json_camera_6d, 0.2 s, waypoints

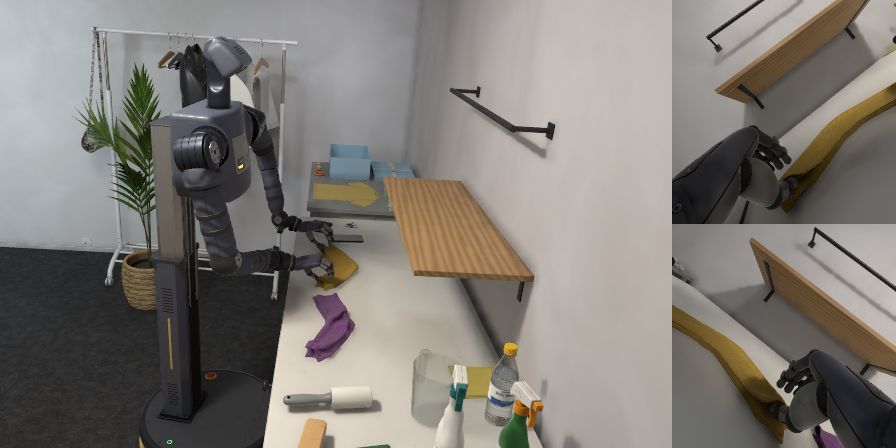R -39 191 2068, 58 71 40, 79 -61 -6, 21, tips 15 29 124, 21 65 126, 4 65 126, -13 65 122, -28 67 110. L -41 86 2344, 58 80 16, -79 50 35, 20, tips 15 -29 124, 21 -64 125, 4 -64 125, -13 -65 122, -27 -67 109. Base. Camera 1042, 6 -93 -35
{"right": {"position": [-0.039, 0.191, 2.068], "rotation": [-0.201, -0.353, 0.914, 0.788, -0.613, -0.063], "gripper": 0.021, "thumb": [0.015, 0.029, 0.124], "index": [0.021, 0.065, 0.126], "middle": [0.004, 0.065, 0.126], "ring": [-0.013, 0.065, 0.122], "little": [-0.028, 0.067, 0.110]}, "left": {"position": [-0.041, 0.086, 2.344], "rotation": [-0.196, 0.330, -0.923, -0.790, 0.505, 0.348], "gripper": 0.020, "thumb": [0.015, -0.029, 0.124], "index": [0.021, -0.064, 0.125], "middle": [0.004, -0.064, 0.125], "ring": [-0.013, -0.065, 0.122], "little": [-0.027, -0.067, 0.109]}, "base": [0.000, 0.000, 0.000]}

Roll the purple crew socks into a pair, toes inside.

{"right": {"position": [-0.039, 0.190, 2.067], "rotation": [-0.201, -0.353, 0.914, 0.790, -0.610, -0.062], "gripper": 0.025, "thumb": [0.015, 0.026, 0.124], "index": [0.021, 0.067, 0.126], "middle": [0.004, 0.067, 0.126], "ring": [-0.013, 0.068, 0.122], "little": [-0.028, 0.070, 0.110]}, "left": {"position": [-0.041, 0.085, 2.344], "rotation": [-0.196, 0.330, -0.923, -0.794, 0.500, 0.347], "gripper": 0.025, "thumb": [0.015, -0.026, 0.124], "index": [0.021, -0.067, 0.125], "middle": [0.004, -0.067, 0.125], "ring": [-0.013, -0.067, 0.122], "little": [-0.027, -0.069, 0.109]}, "base": [0.000, 0.000, 0.000]}
